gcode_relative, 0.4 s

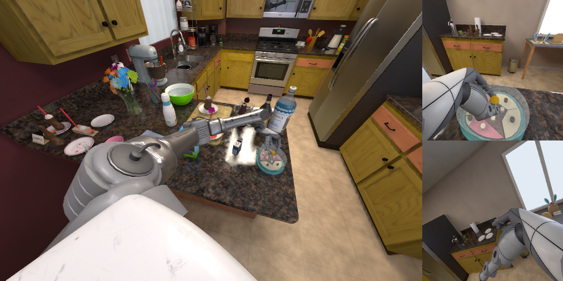R 442 -395 667, 89 20 -42, 27 -95 13, 104, tips 9 -10 133, 25 112 135, 7 113 135, -11 113 131. L 723 156 86, -35 -43 -83, -80 61 2, 8, tips 16 -36 134, 16 -72 135, 7 -48 68, -11 -47 61. Base. Head 43 45. Camera 114 55 700, 51 48 -71, 69 -73 0

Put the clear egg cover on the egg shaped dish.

T2 G91 G1 X0.3 Y-0.3 Z-11.6 A0.0 B0.2 C0.0 S0.0
T2 M100 (thumb) 0.8 -3.1 -1.4
T2 M100 (index) 1.4 3.5 -0.4
